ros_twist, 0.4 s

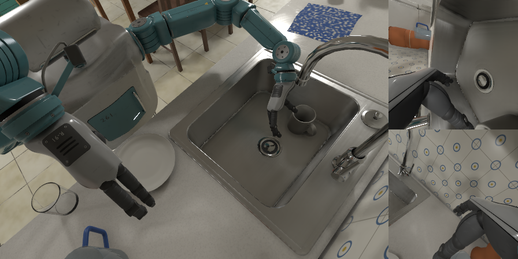R 560 -89 1206, 0 0 -100, 100 0 0, 96, tips 15 -12 123, 21 106 124, 4 106 125. L 626 379 871, 58 3 -81, -5 100 0, 96, tips 15 12 123, 21 -106 124, 4 -106 125. Camera 744 -47 1520, -44 26 -86, 69 71 -14

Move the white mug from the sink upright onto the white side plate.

right_twist: {linear: {x: 0.000, y: 0.000, z: 0.000}, angular: {x: 0.00, y: 0.00, z: 0.00}}
right_gripper: {position: 0.096}
right_thumb: {thumb_x: 0.000, thumb_y: 0.000, thumb_z: 0.000}
right_index: {index_x: 0.000, index_y: 0.000, index_z: 0.000}
right_middle: {middle_x: 0.000, middle_y: 0.000, middle_z: 0.000}
left_twist: {linear: {x: 0.005, y: 0.090, z: 0.013}, angular: {x: 0.00, y: 0.04, z: 0.57}}
left_gripper: {position: 0.096}
left_thumb: {thumb_x: 0.000, thumb_y: 0.000, thumb_z: 0.000}
left_index: {index_x: 0.000, index_y: 0.000, index_z: 0.000}
left_middle: {middle_x: 0.000, middle_y: 0.000, middle_z: 0.000}
